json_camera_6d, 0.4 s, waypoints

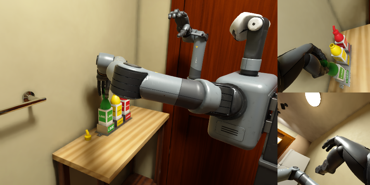R 179 -304 875, -49 52 -70, -23 -85 -47, 68, tips 17 4 124, 27 89 125, 6 89 125, -16 89 121. L -173 10 1018, -6 95 32, 27 32 -91, 23, tips 17 -27 123, 25 -67 124, 6 -68 124, -14 -62 121. Base. Camera 521, 4 -96 -28
{"right": {"position": [0.179, -0.304, 0.875], "rotation": [0.841, 0.072, -0.536, -0.226, -0.854, -0.469], "gripper": 0.068, "thumb": [0.017, 0.004, 0.124], "index": [0.027, 0.089, 0.125], "middle": [0.006, 0.089, 0.125], "ring": [-0.016, 0.089, 0.121]}, "left": {"position": [-0.173, 0.010, 1.018], "rotation": [0.962, -0.033, 0.270, 0.266, 0.324, -0.908], "gripper": 0.023, "thumb": [0.017, -0.027, 0.123], "index": [0.025, -0.067, 0.124], "middle": [0.006, -0.068, 0.124], "ring": [-0.014, -0.062, 0.121]}, "base": [0.000, 0.000, 0.000]}

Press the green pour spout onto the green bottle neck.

{"right": {"position": [0.178, -0.304, 0.877], "rotation": [0.841, 0.071, -0.536, -0.227, -0.854, -0.468], "gripper": 0.069, "thumb": [0.017, 0.004, 0.124], "index": [0.028, 0.088, 0.125], "middle": [0.006, 0.089, 0.125], "ring": [-0.017, 0.089, 0.121]}, "left": {"position": [-0.173, 0.008, 1.017], "rotation": [0.963, -0.035, 0.269, 0.266, 0.316, -0.911], "gripper": 0.009, "thumb": [0.022, -0.060, 0.110], "index": [0.023, -0.044, 0.116], "middle": [0.006, -0.058, 0.121], "ring": [-0.014, -0.062, 0.121]}, "base": [0.000, 0.000, 0.000]}
